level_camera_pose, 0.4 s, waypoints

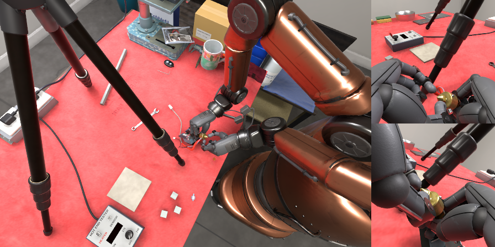R 81 651 227, -12 79 -60, -95 -28 -17, 0, tips 13 45 100, 18 34 102, 4 30 98, -8 37 47. L 107 606 218, -55 68 49, 67 1 74, 7, tips 15 -25 91, 15 -53 92, 5 -36 62, -8 -34 55. Camera 1466, 6 91 41, 100 -6 0
R520663307488579440405472483000t500500500i500500500m500500500r500500500 L527652305445568549567501574007t500500500i500500500m500500500r500500500

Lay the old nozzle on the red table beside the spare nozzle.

Rt508521487i492483489m500496497r500499500 L526651305443567547581555519008i500499500r500500499
